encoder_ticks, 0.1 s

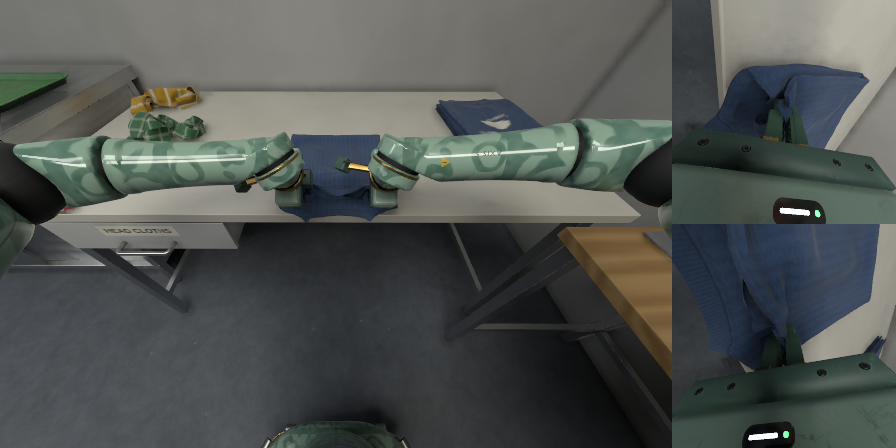R joints 112 27 -105 103 -152 83 -27, 642 -95 830, 61 0 -79, 79 0 61, 7. L joints 106 28 -97 103 -157 88 147, 645 92 830, 62 -1 -79, 79 0 62, 6. Torso joints 168. Base. Head 0 50. Camera 225 0 1194, 64 0 -77, 0 -100 0
3322,2357,854,3223,321,2998,1742,7,3252,2366,940,3216,262,3055,3718,6,168,0,0,2048,2047,2617

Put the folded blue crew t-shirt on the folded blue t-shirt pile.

3318,2356,853,3221,318,2995,1744,6,3248,2365,939,3215,258,3052,3720,5,168,0,0,2048,2047,2617
